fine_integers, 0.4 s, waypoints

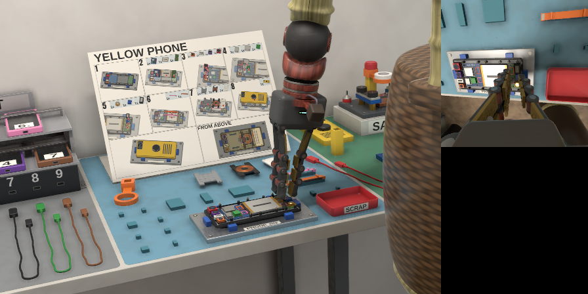R 435 117 856, 6 17 -98, -20 -96 -18, 15. Base. Camera -623 825 1386, 83 -45 -33, -50 -87 -7
43501,11704,85630,-29518,3010,-595,1543,0,0,0

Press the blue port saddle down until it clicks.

43841,12707,85050,-29523,3033,-359,1541,0,1,4
